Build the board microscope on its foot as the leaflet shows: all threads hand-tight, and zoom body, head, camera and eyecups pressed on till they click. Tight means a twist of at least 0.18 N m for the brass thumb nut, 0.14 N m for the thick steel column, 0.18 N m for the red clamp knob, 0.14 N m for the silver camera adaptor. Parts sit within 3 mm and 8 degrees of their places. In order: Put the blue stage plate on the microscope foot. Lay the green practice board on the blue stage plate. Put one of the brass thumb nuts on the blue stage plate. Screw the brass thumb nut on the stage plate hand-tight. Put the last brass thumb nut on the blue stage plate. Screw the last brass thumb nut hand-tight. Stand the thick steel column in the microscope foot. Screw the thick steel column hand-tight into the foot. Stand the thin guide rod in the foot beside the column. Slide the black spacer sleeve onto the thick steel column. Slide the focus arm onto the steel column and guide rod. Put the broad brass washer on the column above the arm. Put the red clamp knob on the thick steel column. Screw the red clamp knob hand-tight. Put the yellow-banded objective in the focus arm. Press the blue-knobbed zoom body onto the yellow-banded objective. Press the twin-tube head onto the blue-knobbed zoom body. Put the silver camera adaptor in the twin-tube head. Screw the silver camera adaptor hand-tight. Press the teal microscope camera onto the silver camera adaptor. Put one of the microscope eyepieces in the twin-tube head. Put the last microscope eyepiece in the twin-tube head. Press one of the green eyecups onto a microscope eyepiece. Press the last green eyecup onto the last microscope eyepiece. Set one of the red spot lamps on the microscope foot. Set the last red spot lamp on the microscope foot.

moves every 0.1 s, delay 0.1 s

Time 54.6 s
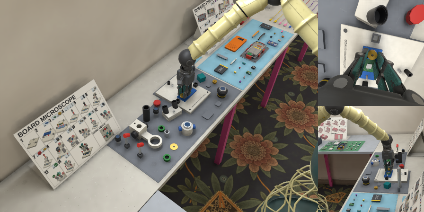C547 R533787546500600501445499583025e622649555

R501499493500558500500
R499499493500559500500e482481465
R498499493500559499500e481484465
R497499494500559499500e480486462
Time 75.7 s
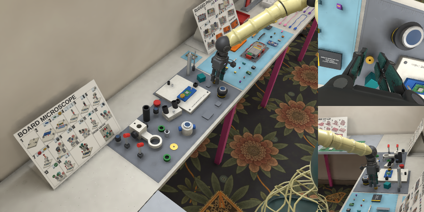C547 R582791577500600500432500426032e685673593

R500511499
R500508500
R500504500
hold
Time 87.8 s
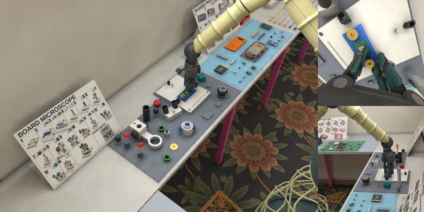C547 R541786559500600500468500595030e626645556

R503500494500443500500e519517526
R505499495500443500500e519518525
R506500496500443500500e519518524
R507500497500443501500e519518523
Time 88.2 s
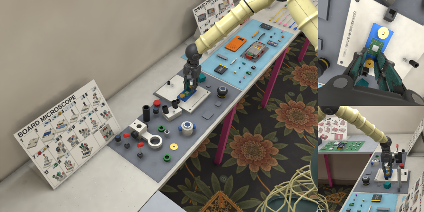C547 R543787557500600500407500537030e634652567

R506500498500443501500e518518521
R506499500500444500500e517518519
R506500501500446500500e516518518
R506500502500447500500e515517516
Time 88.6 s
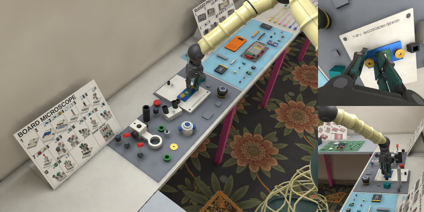C547 R545787557500600500410500455030e642660575

R505500503500448500500e514516514
R503499503500463500500
R501499501500485500488
R499500498500512500500
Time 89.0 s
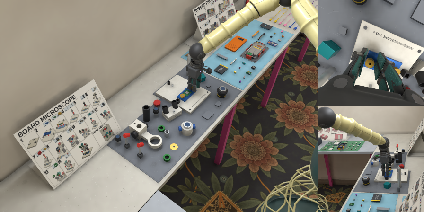C547 R547787558500600500445500416026e646664579

R497500496500537500500
R496500495500550500500e488486488
R495500496500554500500
R494500497499554500490
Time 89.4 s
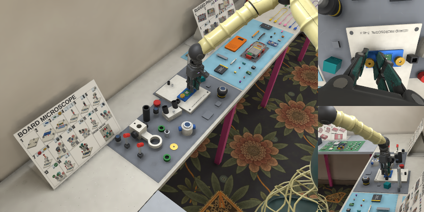C547 R545787557499600500405499468025e641659574

R494500498499554499500
R494500500500555499500e483484481
R494500501501556499500e483484480
R495500503501557500500
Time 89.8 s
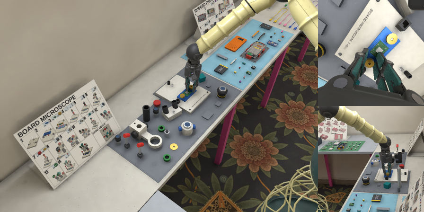C547 R542787557500600500412500548025e634652566

R495500504500557500500
R496500505500557499500
R498500505501557499500e480484473
R499500505501557499500
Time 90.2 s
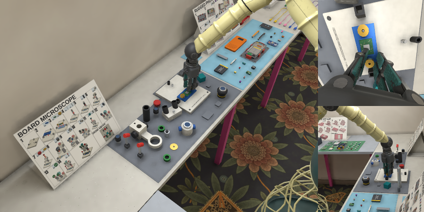C547 R540786559499600499480501598025e626645556

R501500506501557499500
R502500505501558499500
R503500505501557499500
R503500503501548499500
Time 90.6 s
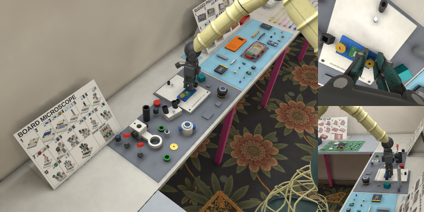C547 R541786562499600499561501579025e618639543

R502500501501526499500
hold
R500500499500501500500
R500500499500500500500
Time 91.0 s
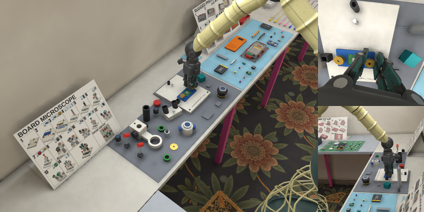C547 R542786563499600500578501562025e616637539

R500500499500499500515
R500500499500500500505
R499500498500491500500e504503507
R498499497500469500500
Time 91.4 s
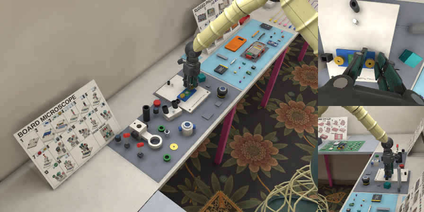C547 R541787562500600500575500566030e616638540

R497499496500451500500
R497499494500443501500
R498500493500442501500e520514531
R500500493500443500500e520516531
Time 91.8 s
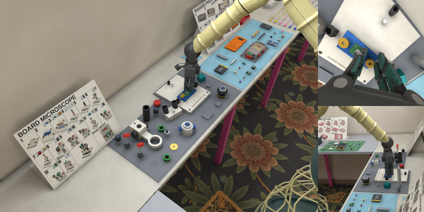C547 R540787560500600500504500600030e623643552

R502500493500443500500
R503500493500443501500
R504500494500443501500
R505499495500443500500e519519525
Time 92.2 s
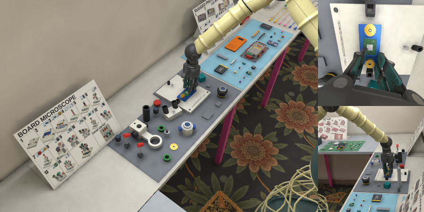C547 R541787557499600500427499568030e631649563

R506500496500443500500e520520525
R507501498500444500500e518519522
R507500499500446500500e518517520
R506499500500446500500
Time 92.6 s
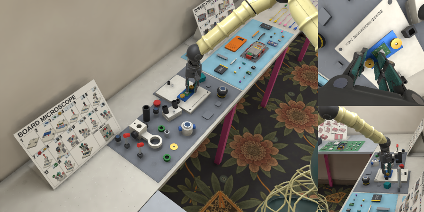C547 R544787557500600500400500491030e639657572

R506500502500446501500
R506500503500446500500
R504500503500450500500e514517514
R502499502500468500500
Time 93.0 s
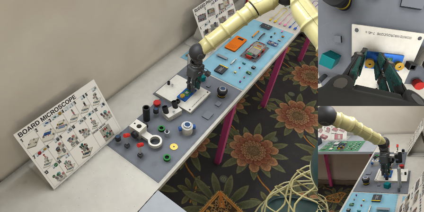C547 R546787558500600500437500422030e645664579

R501500500500490500488
R499499497500517500500
R497499495500540500500
R495499495500552500500e486486487
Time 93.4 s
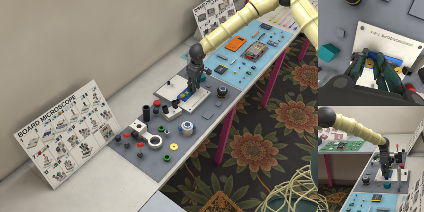C547 R546787557500600500424500435025e644662577

R494499496499554500500
R494499498499555500500
R494499499500555499490e483483482
R494499500501556499500e482483480
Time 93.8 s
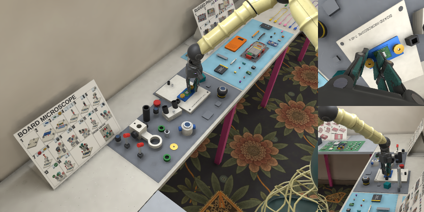C547 R543787557500600499401500512025e638656571

R494499502501556499500e482482478
R495499503500557500500e482482477
R496499504500558500500e482482476
R497499505501558499500e481482474
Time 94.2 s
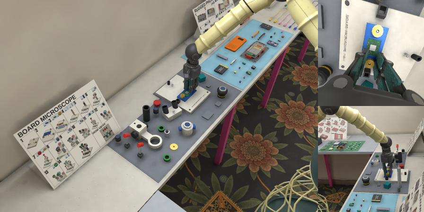C547 R541787558499600499444500583025e630648562

R498499505501557499500
R499499506501557499500
R501499506501557499500
R502499505501557499500
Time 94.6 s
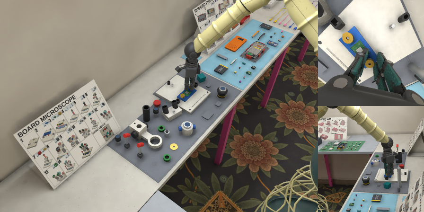C547 R540787561499600499527501596025e622642550

R504499505501557499500e481487470
R504499503501545499500
R502499501501521498500
hold
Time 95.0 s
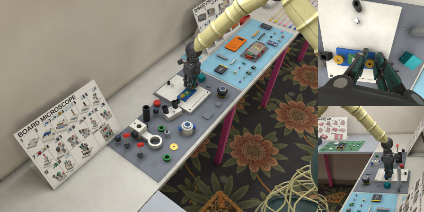C547 R542787563499600500578501563025e617638541

R500499499500500499500
hold
R500499499500500500514
R500499499500500500505
R499499498500487500500
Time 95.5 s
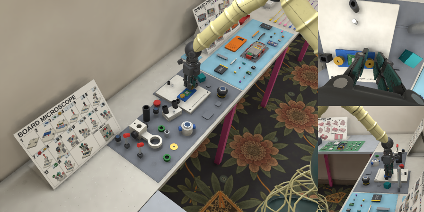C547 R541787563500600500578500562030e616638540

R498499497500464500500
R497499495500448501500
R498500494500443501500e520514531
R499500493500442500500e520516531
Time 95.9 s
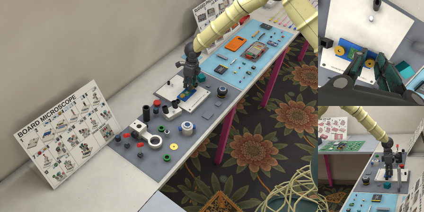C547 R541787561499600500532500595030e622642550

R500500493500442500500e519517529
R501499493500442500500e519516527
R504500493500442500500
R505500494500442501500
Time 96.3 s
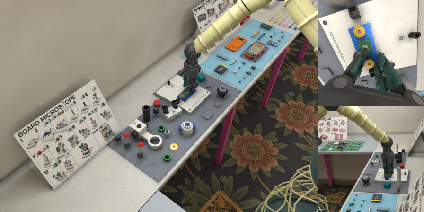C547 R541787558500600500448500585030e630649562

R505500495499443501500
R506499497500444500500e519519523
R507500498500444500500e519519522
R506500499500445500500e518518520
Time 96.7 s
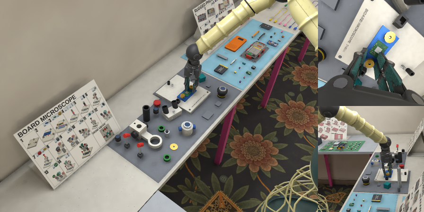C547 R543787557500600500401500516030e638656571

R506499500500447501500
R506500501500447500500
R505500503500447500500
R504499504500451500500e513516513
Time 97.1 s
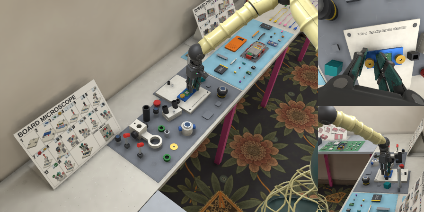C547 R546787557500600500420500439030e644663578

R503499502500469500500
R501500500500493500488
R498500497500520500500
R496499495500542500500
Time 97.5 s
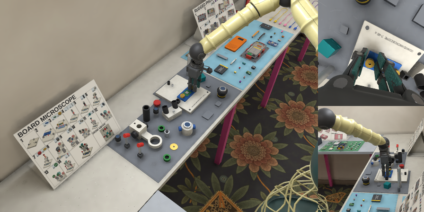C547 R547787558500600500443500418025e645664579

R495499495500552500500e488486488
R495499496500553500500e488487488
R494499498500553500492e486485485
R494499499500554500500e484484483
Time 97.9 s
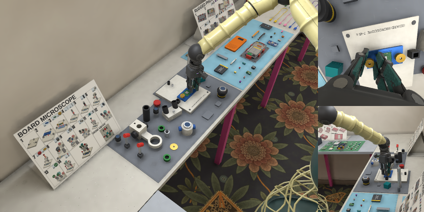C547 R544787557499600500402499479024e640658573

R494499500500556499500
R494499502500557499500
R495499503500557499500
R496499504501557499500e482483477
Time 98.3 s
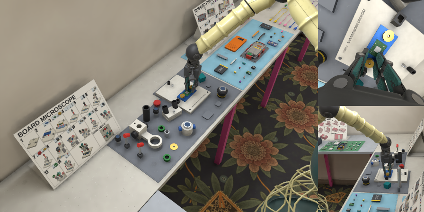C547 R542787557500600499420500560024e632651565

R497499505501558499500e482483476
R498499506501558499500e481483473
R499499506501558499500e480483471
R501499506501558499500e480484470
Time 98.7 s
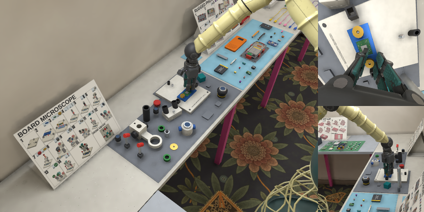C547 R540787560499600499494501600024e625644554

R502499506501558499500e480484469
R504499505501557499500e480486468
R503499503501544499500e484489474
R502499501501521499500
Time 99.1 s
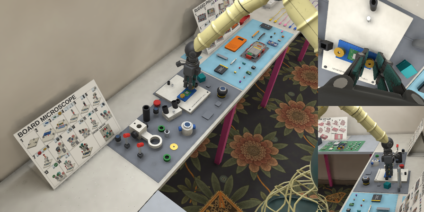C547 R541787563498600499571502570024e618639543

R501499500501506499500
hold
hold
R500499499500500499515
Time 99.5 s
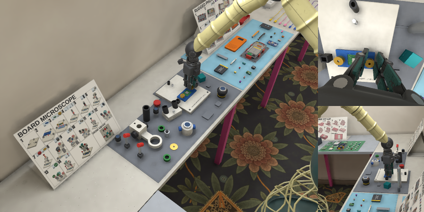C547 R542787563499600500578501562024e617638542

R499499499500496499506
R498499497500475500500
R497500495500454501500
R498500495500444501500
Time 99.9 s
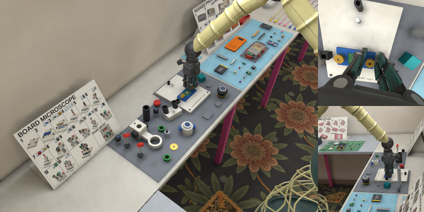C547 R541787562500600500560501580030e620640547

R498500494500442500500e519515529
R499499493500442500500e519517529
R501499493500442501500e519516528
R503500493500442501500e519516526
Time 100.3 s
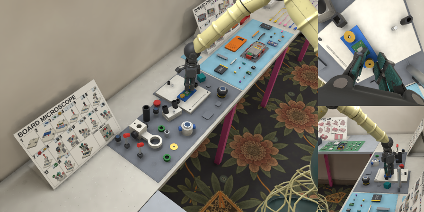C547 R540787559500600500477500597030e628647559

R505501494500442500500e518518525
R505500495500443500500e519518524
R505499496500443501500e519518523
R506500497500443501500e518518521
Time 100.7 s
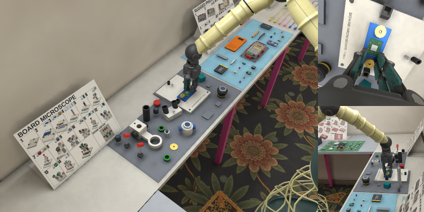C547 R542787557500600500411500545030e636654569

R507500498500444500500e517517519
R507500500500445500500e516517517
R506500501500447501500e515516515
R505500502500447501500e514516514
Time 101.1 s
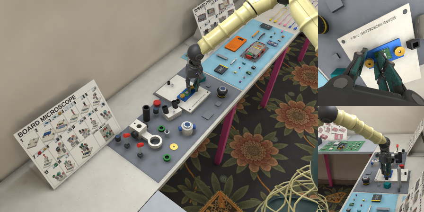C547 R545787557500600500407500464030e643662577

R505499503500448500500e513515513
R503499503500459500500e510512510
R502500501500480500500
R500500499500507500488
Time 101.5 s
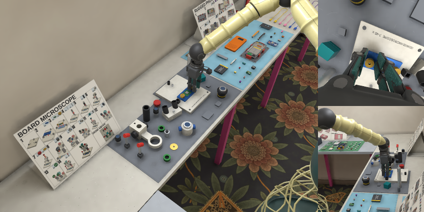C547 R547787558499600500449500414030e647667581

R497499496500533500500
R495499495500548500500e488487489
R494499496500553500500e487486487
R494499498500554500500e485485485
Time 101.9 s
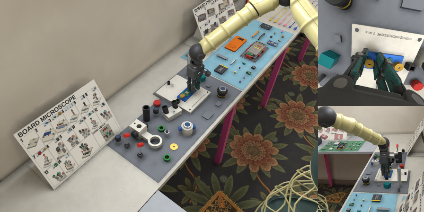C547 R546787557499600500414499449025e643662576

R494499499500554499500e484484484
R493499500500555499490e484483482
R494499502501557499500e482482480
R494499503501557499500
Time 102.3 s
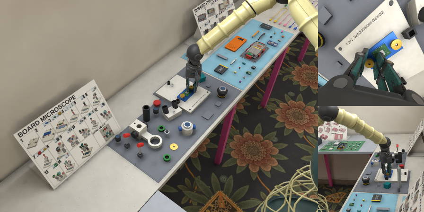C547 R543787557500600499404500529025e636655569

R495499504501558499500
R496499505501558499500e481481475
R497499506501558499500e482483475
R499499506501558499500e482482473
